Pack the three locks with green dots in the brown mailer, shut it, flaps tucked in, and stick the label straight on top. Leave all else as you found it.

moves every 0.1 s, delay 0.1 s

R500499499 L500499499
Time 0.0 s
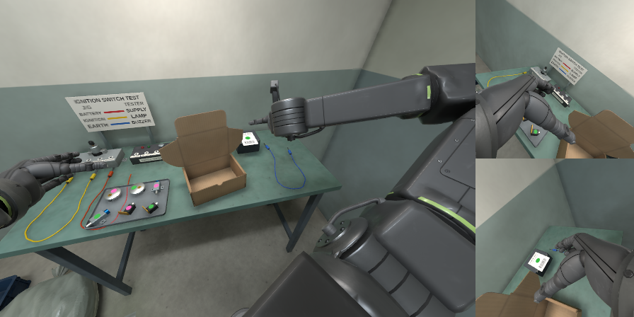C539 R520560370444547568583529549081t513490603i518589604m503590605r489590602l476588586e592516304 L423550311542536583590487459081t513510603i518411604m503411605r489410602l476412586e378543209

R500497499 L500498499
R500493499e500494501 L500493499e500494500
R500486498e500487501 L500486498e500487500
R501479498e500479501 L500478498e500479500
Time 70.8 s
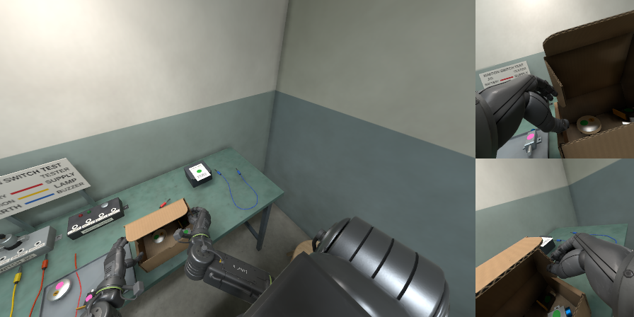C539 R455637334430544555558491581000t513534604i518547605m504545606r490540602l477541592e543631267 L412644307502569573558558443048t512491604i518430605m504431605r489430602l477429592e407615191

R505518494504499499500 L500500498500487501500
R504516495504499499500 L501500499500492500500
R503511497 L501499499500496500500
Li499501500
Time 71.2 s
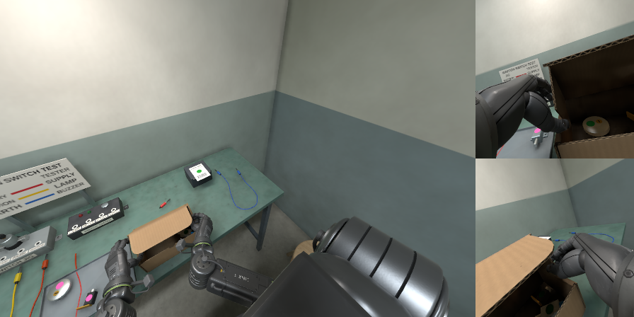C539 R456642332430542557558486581000t513534605i518547605m504545605r490540602l477541592e545631267 L411644307491569572566559452049t512491604i519429605m504431605r489430602l477429592e411618192

hold
L500500500
Li500501500
L500499500
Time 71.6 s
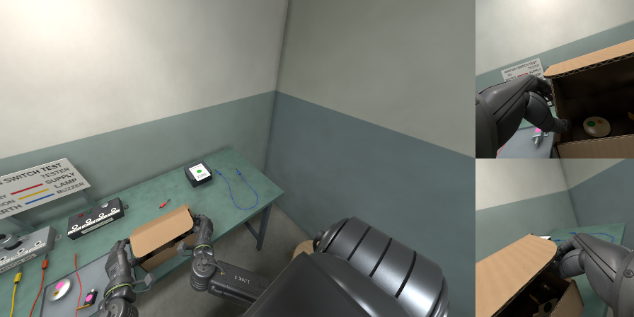C539 R456643332430542558558486581000t513534605i518547605m504545605r490540602l477541592e545631267 L411644307491569572566559453048t512491604i518430605m504431605r489430602l477429592e411618192

L496496497500502501500
L491493495501505502500
L487492495502510504500
L486492496503515506500
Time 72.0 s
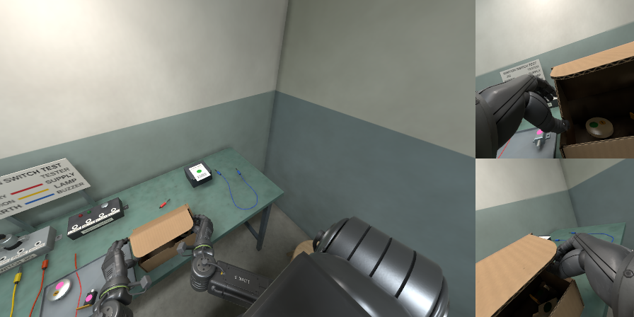C539 R456643331430542558558486581000t513534605i518547605m504544605r490540602l477541592e545631266 L409642306493568573562560450050t513493604i518430605m504431605r489430602l477429592e409616190

L488493500503518507500t499497500e481483492
L492494505503520507500t500499500
L494494509503520507500
L497493512504521507500
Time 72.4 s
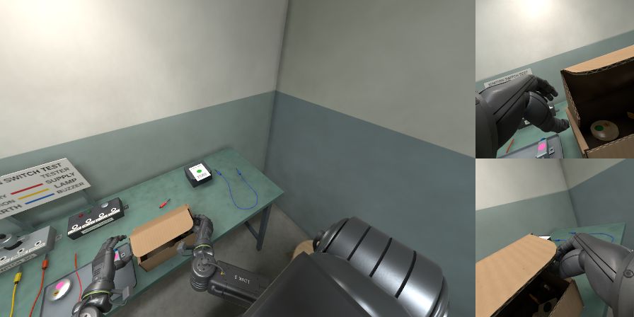C539 R456643332430542558558486581000t513534605i518547605m504544605r490540602l477541592e545631267 L405640307505565576544567440048t512491604i518430605m504431605r489430602l477429592e403611188

L498491514505520507500e538531506
L497495512503519507500e571551517
Rt498513495m500498499l501499500 L494500507502518506500e567545524
L495503504501517506500e540524526
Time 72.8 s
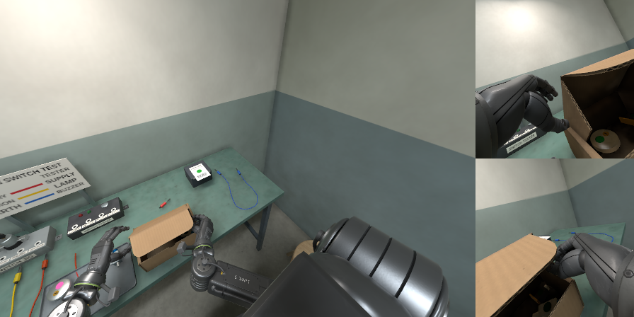C539 R456642331430542558558486581000t513534605i518547605m504544605r490540602l477541592e545631267 L404638312518563576523572435048t512491604i518430605m504431605r489430602l477429592e420623193

L504504504502513505500e517509519
L513507503
L514510501
R501501500l498500500 L510511500
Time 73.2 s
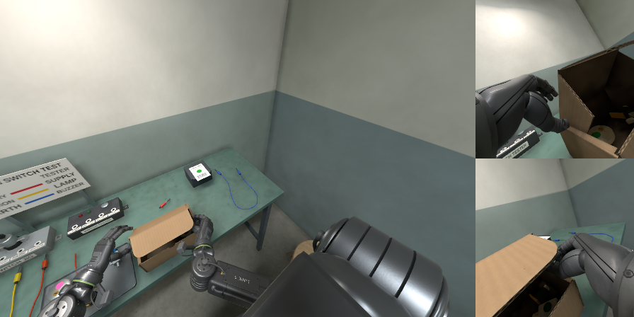C539 R457643331430542558558486581000t513534605i518547605m504544605r490540602l478541592e546631266 L407641313524562575512574434048t512491604i518430605m504431605r489430602l477429592e426626198

L505508500
hold
hold
hold
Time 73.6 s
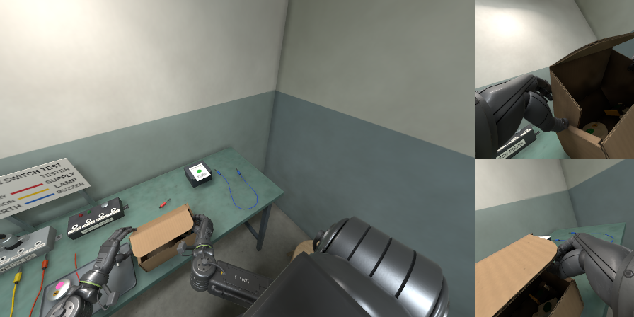C539 R456643332430542558558486581000t513534605i518547605m504544605r490540602l478541592e545631267 L408643313524562575512574434047t513489604i518429605m504431605r489430602l477429592e427627198

Rt498511496i499493497m500499499 L501502500t500502500
R502501499t499504499i500497499l499500500 Lt500503501
R509499495500495500500t500499500i500501500m500501500l500501500 L501502500i500503501
R518496491500489500500r500501500e535494508 Lt500505501
R529492494500483500500t500500499i500501500m500502500r500502500l500502500 Lt499506500i499504500
R534489501500480499500m500501500r500501500l500501500 Lt497507500
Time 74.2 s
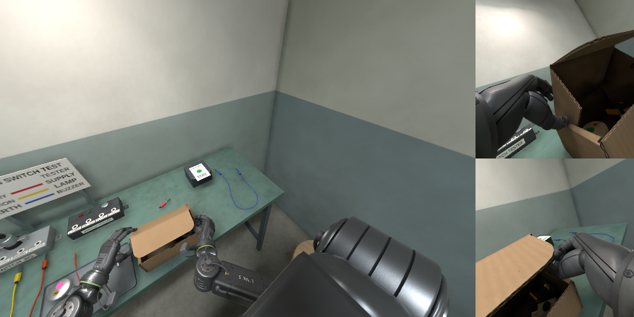C539 R460642330426542552551486585004t514530605i518548605m504545605r490540602l478542592e555630269 L408643313524562575513574434045t515487605i518429606m504431605r489430602l477429592e428627198

R528487512499479496500t499500499i500503500m500503500r500503500l500503500 Lt497506499
R516486521499479493500t499493499i500508499m500509500r500510500l498511500 Lt499500500i500499500
R502484527499480490500t498486499i500515499m500513500r500519500l499516500e524476558 Lt500498500
R493483528499481488500t499482499i500517499m500516500r500522501l499520500e513475562
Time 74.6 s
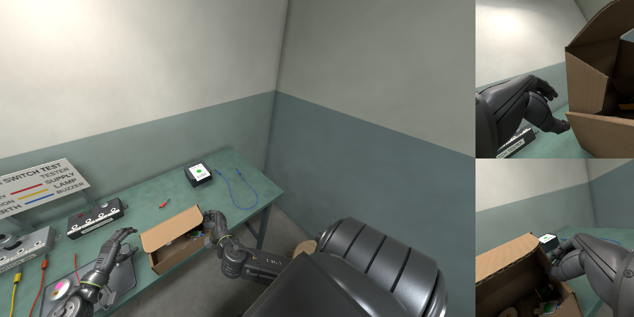C539 R467638334418547532528485595013t513527604i518554605m504552605r490547602l477549592e570622283 L408643313524562575512574434049t512493605i517432606m504431605r489430602l477429592e427627198

R490481523499483487500t500482500i500517500m500517500r500521500l499519501e506474560
R490481518499483486500t500483500i500516500m500518500r500515501l500519499
R491479512499483485500t500484501i500516501m500518500r500516500l500516496
R491479508499483485500i499509500r500513500l501511496
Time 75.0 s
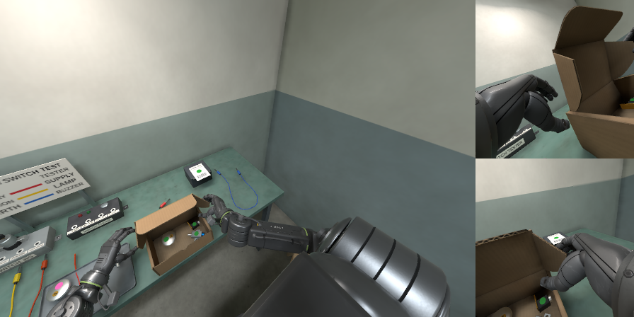C539 R464632341421560514505484599058t513505604i518576605m504574605r490573603l476575592e572612303 L408643313524562574512574434048t513492605i517431606m504431605r489430602l477429592e428627198

R489478504500484485500t500494500r500508499
R488478500500484485500
R486478495500484484500
R485479492499483484500
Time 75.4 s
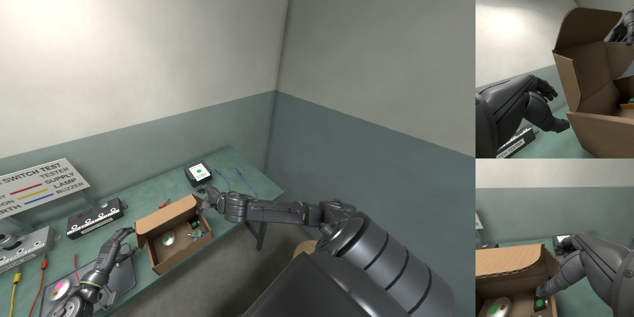C539 R460625342433574499482485597074t512496605i517582605m504583605r490583602l477583588e569603316 L408643313524562574512574434048t513491605i517431606m504431605r489430602l477429592e428627198

R482481488499483484500
R479483485499484484500
R476485481499484485500
R473487477500484484500e457491520
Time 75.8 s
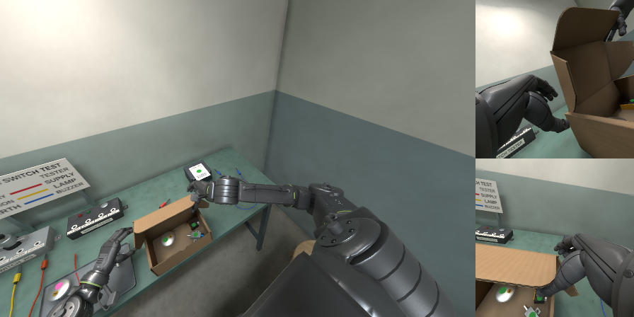C539 R454619338450585487461492592074t512496604i517582605m504583605r490583602l477583588e559599325 L408643313524562574512574434048t513491605i517431606m504431605r489430602l477429592e427627198

R470491473500484484500e454485522
R466495470500485484500e447480522
R462501466500485483500t504502501e440474521 Li504501500
R459505463501486483500e435470518
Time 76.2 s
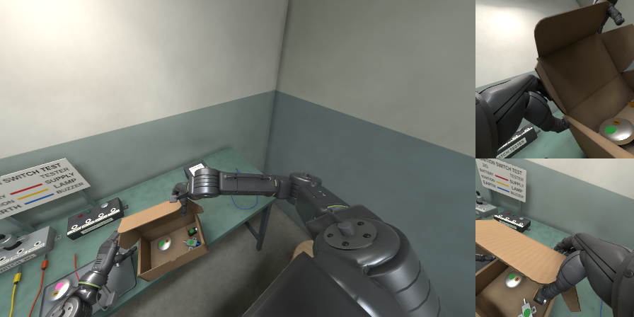C539 R445617329470593478443501582077t509493603i517582605m504583605r490583602l477583588e542592333 L407643313523562575514574434049t513491605i513429605m503430605r489430602l477429592e428627198

R459510463501487484500t505504501e435469512 Li505501500
R463513466501489486500t505506502e439473505 Li507498500
R474516476501494489500t506507502e456484500 Li509497501
R485515488t504506502 Li507495501
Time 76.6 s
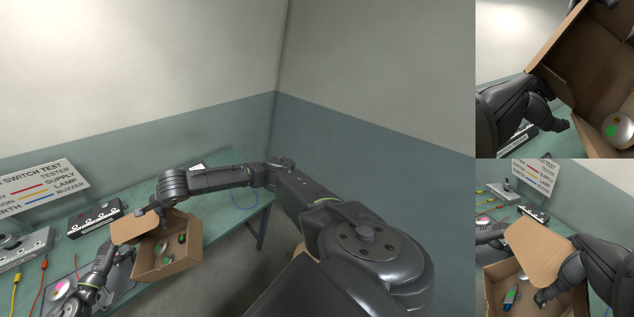C539 R433618317489597476431510572077t513494604i517586604m504583605r490583602l477583588e523583337 L407643313524562575514574434046t512490605i516434605m503431605r489430602l477429592e428627198

R495506496500500497500t502504501i501494502 Li504496500
Rt500503501i501492503
Ri501490503 Li501498500m500499500
Rt498500500i502489503 Li500498500
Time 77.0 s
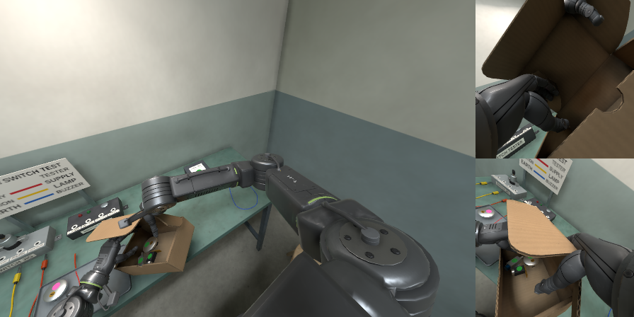C539 R431619315493597478431511572075t516499605i517589604m504583605r490583602l477583588e521582336 L408643313524562575513574434047t512491605i521431605m503431605r489430602l477429592e428627198

Ri502488503m499499500 Li499498500
Rt498499499i502487503 Li498498500
Rt498502500i501491502m500498500r500496500l500496502
Rt499508501i500490502m500497500r500495500 Li498499500
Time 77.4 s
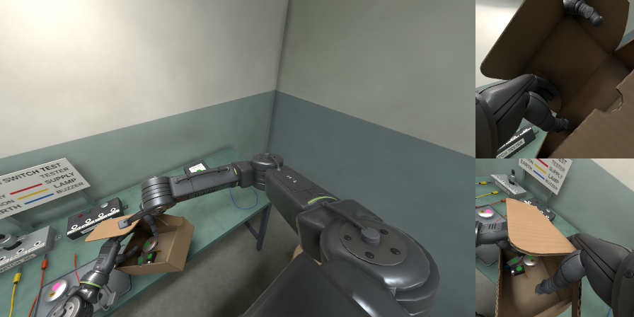C539 R431620315493597478432511572075t514498605i517588604m503583605r490583602l477583588e521582336 L408643313524562575512574434048t512491605i520430605m503431605r489430602l477429592e428627198

Rt500513502i500488503m500496501 Li499499500
Rt501505501i500491503m500498501 L499499498i499499500m500498500
Rt500497500i500492502m500499500 L497498494i499500500
L495496490
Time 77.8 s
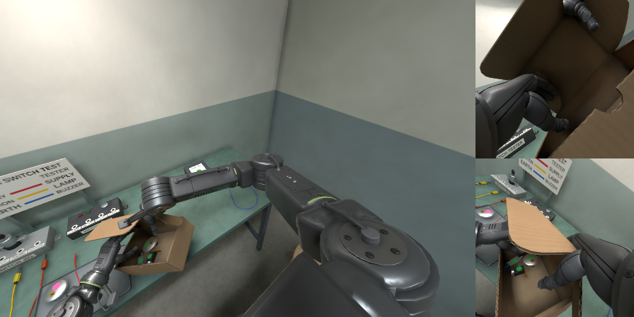C539 R430619315493597478431511572067t514506606i517589604m503582606r490578602l477579590e521582336 L408643312524562575512574434048t512491605i518429605m503431605r489430602l477429592e427627197

Rt500499500i500489503m500497500 L494494486
R501503499498499499500t501505500i500488503 L493493484m500500499
R502504500498498500500t501506500e504497502 L492493480m500501500
R504505502498496501500e509494504 L491492478
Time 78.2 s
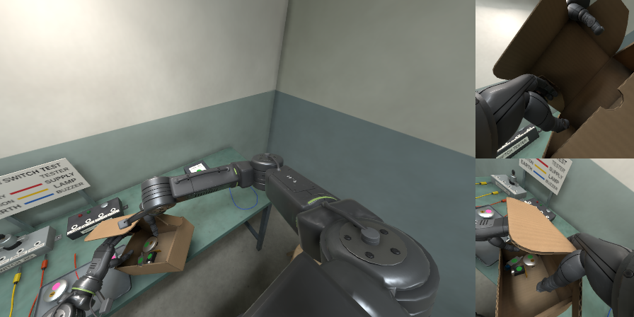C539 R431619315492597478431511572068t515504606i516588604m503581605r490578602l477579590e521581336 L406641308524562574512574434048t512491605i518430605m503430605r489430602l477429592e426626192

R507507506498493502500t500499500i501491502m501499500e515492506 L491491476
R510508509498490504500t499496500i501492502m501500500e523495506 L492491475
R512510513498487506500t499494500i501493502m500501500e530501504 L493492476
R514511515497485507500t499495500i500494502e534507501 L494493480
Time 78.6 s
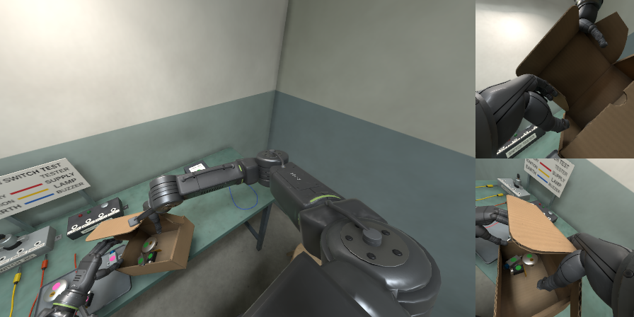C539 R433621318490597477424507565069t515502606i517588604m503581605r490578602l477579590e528579338 L402638299524562574512574434048t512491605i518430605m503430605r489430602l477429592e425624185

R514512518497484508500t500498500i500493502
R514513521496483509500t501505500i500491502m500499500 L499497495i500501500
R513513523496482510500t501512501i500490502m500497500
R512513524496483511500
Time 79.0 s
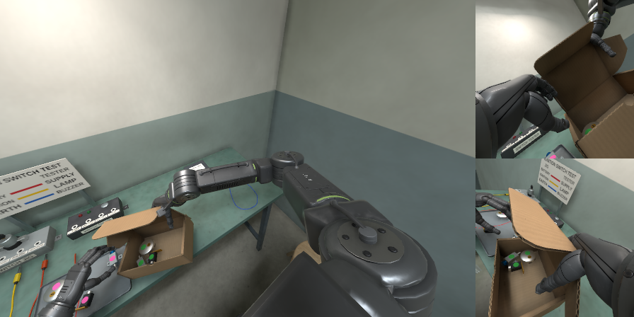C539 R437625324485595472413501549068t515502606i517585605m503581605r490578602l477579590e540581338 L401637295524562575512574434048t512491605i518430605m503430605r489430602l477429592e425623182

R510513524496484511500t500505500i500493501r500499500l500499500
R509513523496486510500t499498499i500495500r500498500
R508512521496488509500t499494499i501497500l500499501
R507511518496491508500r500498500l500499501
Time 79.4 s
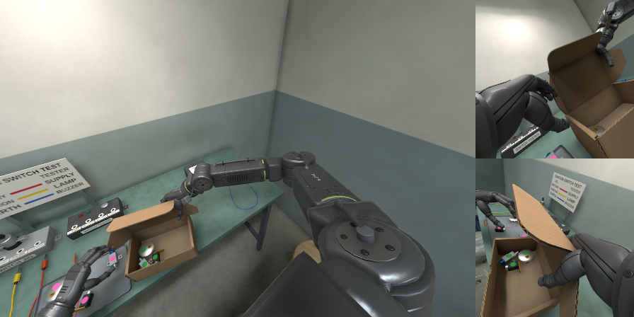C539 R440630332480591464405491531060t515507606i516580605m503579605r490577602l477578590e546582337 L401637295524562575512574434048t512491605i518431605m503430605r489430602l477429592e425623182

R507510513497494507500r500498500l500498501
R507509508497497506500t498497499
R507508504498498504500 Li500499500
R505505502498499503500t498498499
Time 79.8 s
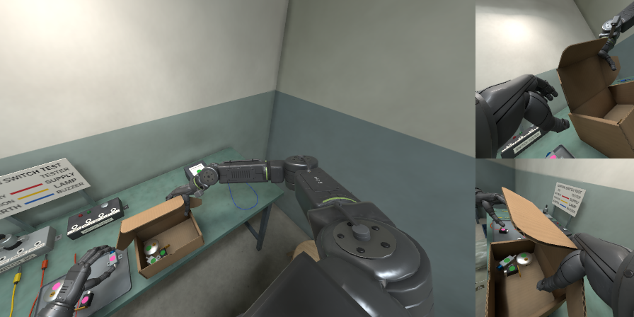C539 R442633337474587459405484526065t514502605i517581605m503579605r490575602l477577591e548585336 L401637295524562575512574434048t512491605i518431605m503430605r489430602l477429592e425623182

Rr500499500l500499500
hold
hold
hold
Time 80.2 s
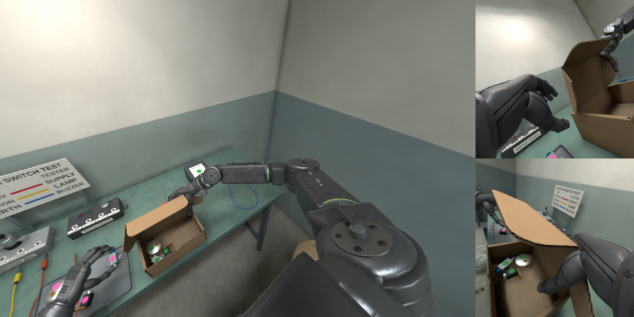C539 R443634338473587458405483526066t513501605i518580605m503579605r490574602l477575591e548586336 L401637296524562575512574434048t512491605i518430605m503430605r489430602l477429592e425623183

hold
Rt500499500 L501500500
hold
hold
Ri500499500
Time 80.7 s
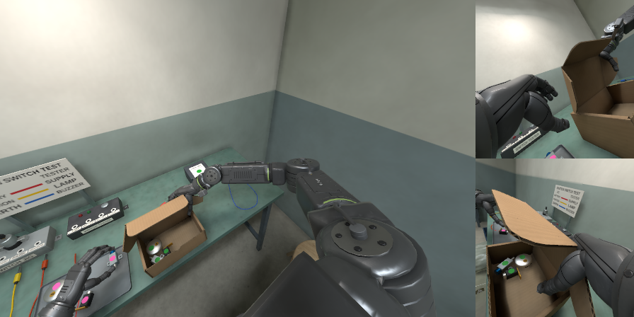C539 R443634338473587458405483526067t513500605i518580605m503579605r490574602l477576591e548586336 L401637296524562575512574434048t512491605i518430605m503430605r489430602l477429592e425623183

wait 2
R503496499 L502501500499497498500
R507489501i500499500 L505502499498493497500
R512478505t500499500i500501500m500501500r500501500l500501500 L507503498496488495500
R517469507t500498500i500502500m500502500r500502500l500502500e515483504 L509503497495484493500e496492482
R521464508498499500500t500494500i500505500m500506500r500510500l500507497 L511502497495483492500e500495485
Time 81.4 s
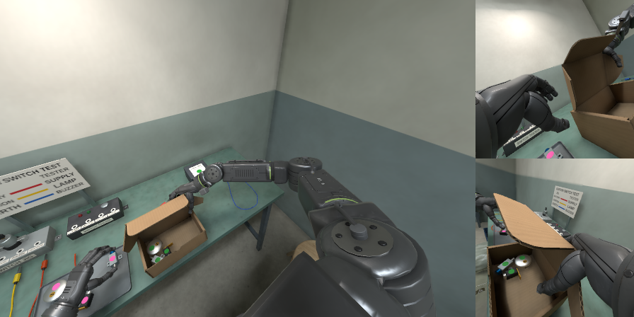C539 R446630339473587458405483525068t513499605i518580605m503579605r490574602l477577591e552583336 L402638295520564574522571433048t512491605i518430605m503430605r489430602l477429592e425622178

R523462509497499499500t500499500i500499500m500501500r500506500l500505498 L513499498497483492500
R526465509494497499500i500498500 L512499498498483492500
R527470508491496499500 L510501498496482492500e592529528
R522481505492496499500t499501500 L508503497495483493500e588520533
